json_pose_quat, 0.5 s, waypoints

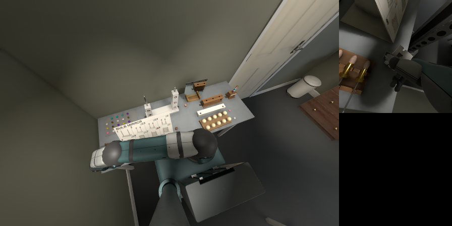R 204 579 48, 22 55 -80, -30 -75 -59, 0, tips 81 72 73, 20 41 113, 5 40 110. Base. Head -18 62. Camera 1 153 1028, 45 -14 -88, -31 -95 0
{"arm": {"position": [0.204, 0.579, 0.048], "rotation": [0.307, -0.933, 0.179, -0.060], "gripper": 0.000, "thumb": [0.081, 0.072, 0.073], "index": [0.020, 0.041, 0.113], "middle": [0.005, 0.040, 0.110]}, "base": [0.000, 0.000, 0.000], "head": [-0.312, 1.082]}

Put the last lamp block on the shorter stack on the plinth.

{"arm": {"position": [0.204, 0.579, 0.060], "rotation": [0.311, -0.931, 0.180, -0.061], "thumb": [0.055, 0.084, 0.072], "index": [0.020, 0.040, 0.112]}}
